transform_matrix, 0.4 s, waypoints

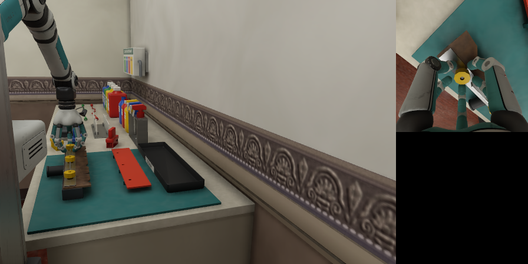R 700 -27 67, 0 0 -100, -99 -17 0, 46, tips 0 -31 147, 29 -9 147, 18 25 147, -18 25 147, -29 -9 147. Camera -502 -309 411, 96 -17 -23, -17 -99 3
matrix: 0.170 -0.985 -0.001 0.700 -0.985 -0.170 0.002 -0.027 -0.002 0.000 -1.000 0.067; gripper: 0.046; thumb: 0.000 -0.031 0.147; index: 0.029 -0.009 0.147; middle: 0.018 0.025 0.147; ring: -0.018 0.025 0.147; little: -0.029 -0.009 0.147

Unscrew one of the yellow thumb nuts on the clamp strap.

matrix: 0.170 -0.985 0.000 0.700 -0.985 -0.170 0.002 -0.027 -0.002 0.000 -1.000 0.067; gripper: 0.035; thumb: 0.000 -0.025 0.147; index: 0.024 -0.007 0.147; middle: 0.015 0.021 0.147; ring: -0.015 0.021 0.147; little: -0.024 -0.008 0.147
